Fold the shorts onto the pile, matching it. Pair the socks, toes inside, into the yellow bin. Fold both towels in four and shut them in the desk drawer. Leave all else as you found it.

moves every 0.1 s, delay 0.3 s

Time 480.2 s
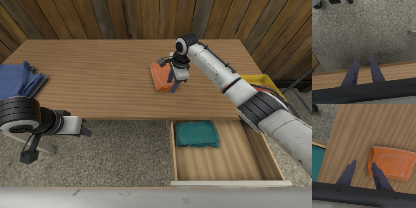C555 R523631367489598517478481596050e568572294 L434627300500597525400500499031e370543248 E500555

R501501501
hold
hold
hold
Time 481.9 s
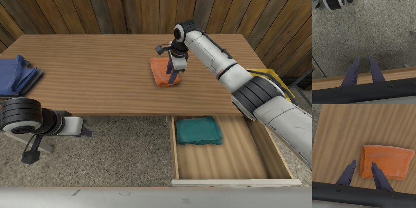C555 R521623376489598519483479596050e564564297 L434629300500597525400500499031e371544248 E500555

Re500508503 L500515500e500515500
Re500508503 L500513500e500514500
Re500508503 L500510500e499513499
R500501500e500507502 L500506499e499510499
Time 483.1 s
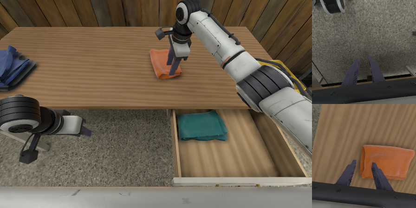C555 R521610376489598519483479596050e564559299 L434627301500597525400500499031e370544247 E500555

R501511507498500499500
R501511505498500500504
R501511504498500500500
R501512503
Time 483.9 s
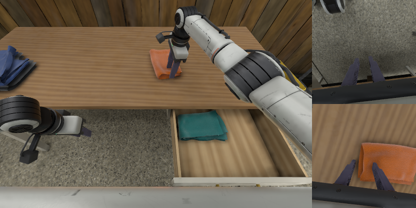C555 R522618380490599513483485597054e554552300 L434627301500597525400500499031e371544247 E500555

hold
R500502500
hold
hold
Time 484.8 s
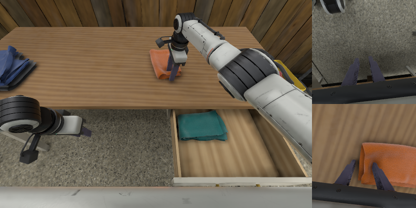C555 R522622380490599512483486597054e550550300 L434627301500597525400500499031e370544248 E500555

hold
hold
hold
R501503499500500500494
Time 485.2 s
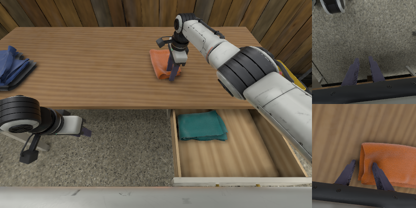C555 R522623380489599512483486598054e549549300 L434627301500597525400500499031e371544248 E500555

R501503498
hold
hold
hold
R501504497
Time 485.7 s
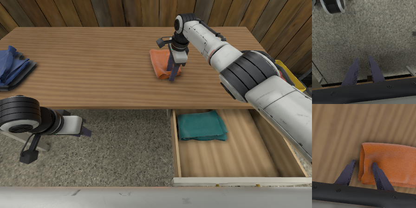C555 R522622380489599513483485597054e552552300 L434627301500597525400500499031e370544248 E500555

R501504497498501499493
hold
R501505497499500500492
hold
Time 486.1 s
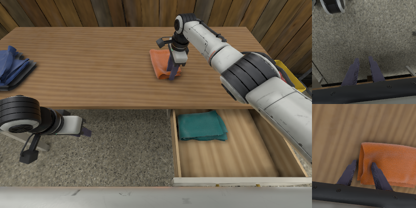C555 R522622381489598513483485597048e552552300 L434627301500597525400500499031e370544248 E500555

R502505496500500500493
R502505495501500500500
R502506496501500501493
R501506496502500501500
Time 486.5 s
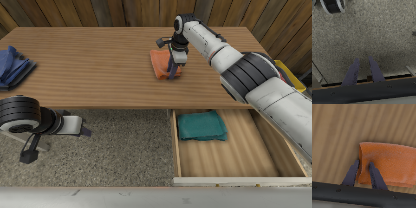C555 R522622381489598514483484597034e552552300 L434627301500597525400500499031e370544248 E500555

R501506496503501500492
R502505497502501500500
R502505497501500500493
R502506498
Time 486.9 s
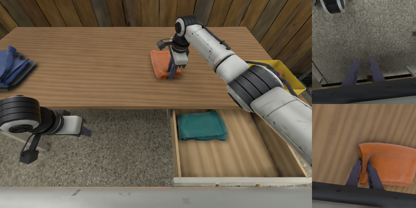C555 R522622380488598519483480596022e560560299 L434627301500597525400500499031e370544248 E500555

R501506498499500500495
hold
hold
R501505498
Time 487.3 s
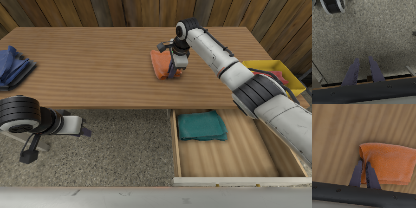C555 R522622380488597523483476596013e563564298 L434627301500597525400500499031e370544248 E500555

R501505498499500500495
hold
hold
hold
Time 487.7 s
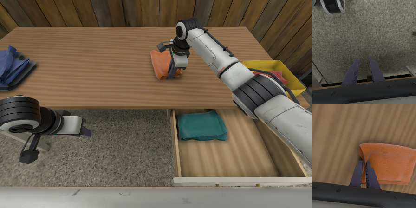C555 R522622380488597523483476596011e564564298 L434627301500597525400500499031e370544248 E500555

R501498499499500500496
R501490500498501499500
R500480500
R499471500499501499497
R500467501500500499497
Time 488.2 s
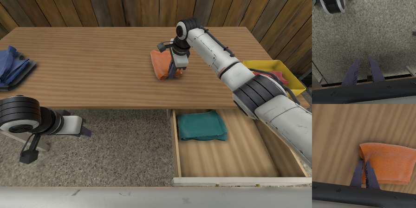C555 R522621379488597523483476595010e564564298 L434627301500597525400500499031e370544248 E500555

R500468500499500499497
R501468498499500500497
R501468497499500500497
R502469495499500500497
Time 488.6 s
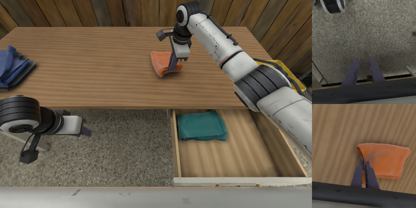C555 R522610380489597521484477596009e563558300 L434627301500597525400500499031e370544247 E500555

R501471493500499500497
R502482495500500500497
R501495498500500500497
R500500500500500500497
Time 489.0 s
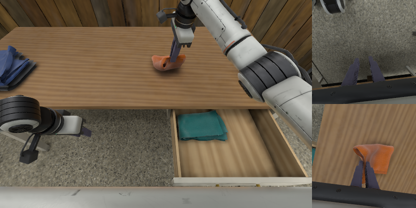C555 R522596378490598519484479596009e563551301 L434627301500597525400500499031e370544247 E500555

R499500500500500500497
R499500500500500500497
R500500500500500500497
R500500500500500500497
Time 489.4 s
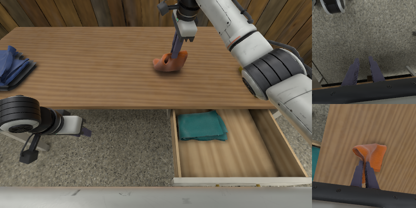C555 R523591377490598520483479596009e564551301 L434627301500597525400500499031e370544247 E500555

R500489497500500500497
R500474492501499500497
R502468487500498499497e508489502
R504470485499497499500
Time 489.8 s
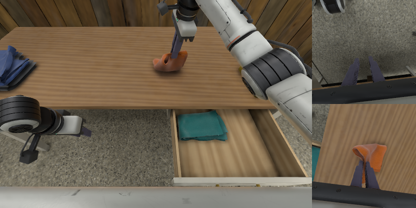C555 R523591376490598519483479596009e564550301 L434627300500597525400500499031e370544247 E500555

R504472484499495499497 L500500500
R505473483499494499497
R506476481498493499497e515486500
R506477479498493499497e521483499
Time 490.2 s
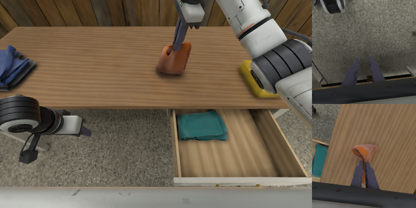C555 R524579372490598519480479596009e567546302 L434627301500597525400500499031e370544247 E500555

R508481476499492498500e523484499
R508485473498491498497e524487497
R508491472497490499500e523492496
R508497472497487500500e524495495
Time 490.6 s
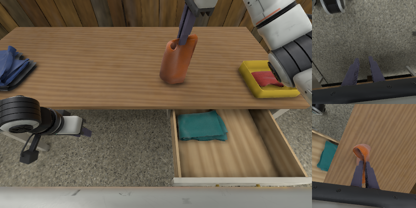C555 R527567362490598517469481593009e573541302 L434627300500597525400500499031e370544247 E500555

R508500472497485500497e524496494
R508500472497485499500e524493493
R507501472497485499500e524490492 Le500501500
R507501472497485500500e525488490
